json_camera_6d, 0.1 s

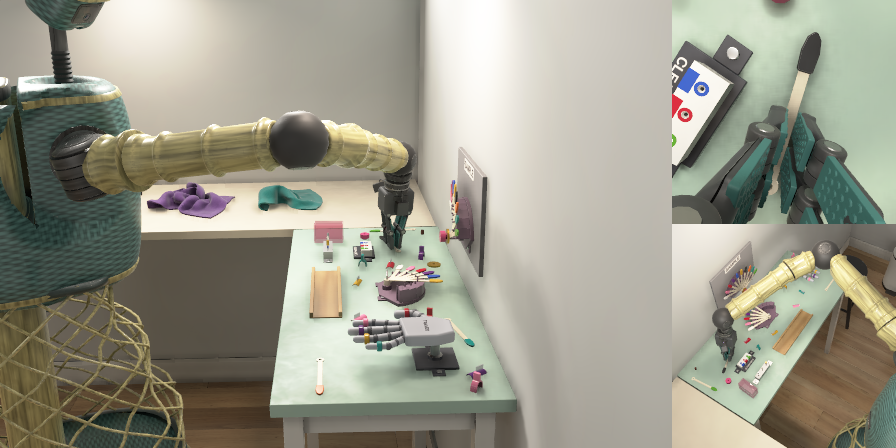R 149 40 1973, -4 89 46, 95 -11 30, 8. Camera 677, -2 -95 -31
{"arm": {"position": [0.149, 0.040, 1.973], "rotation": [-0.316, -0.445, 0.838, 0.948, -0.113, 0.298], "gripper": 0.008}}

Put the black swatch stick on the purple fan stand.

{"arm": {"position": [0.148, 0.003, 1.947], "rotation": [-0.242, -0.454, 0.858, 0.970, -0.090, 0.226], "gripper": 0.005}}
